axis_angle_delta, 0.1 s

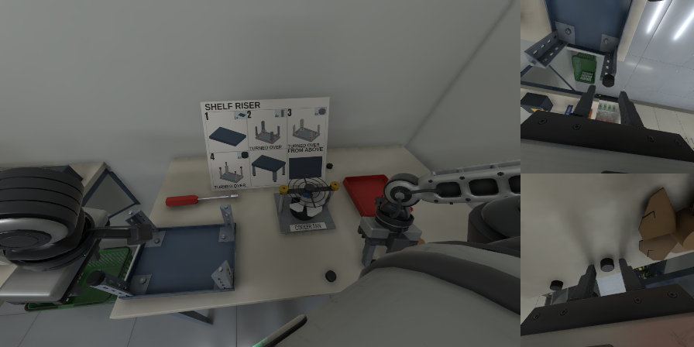R 116 -370 19, -36 21 -91, -50 -87 0, 42. L 322 201 169, 16 39 -91, -93 37 0, 42. Base. Head -26 46. Camera 113 -35 499, 63 -30 -72, -44 -90 0

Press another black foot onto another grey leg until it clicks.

right position: 0.0 0.0 0.0; rotation: 0.44 0.90 0.00 0.5; gripper: 0.2
left position: 0.0 0.0 0.0; rotation: 0.75 -0.66 0.05 0.1
base: 0.0 0.0 0.0
head: -0.1 -0.1
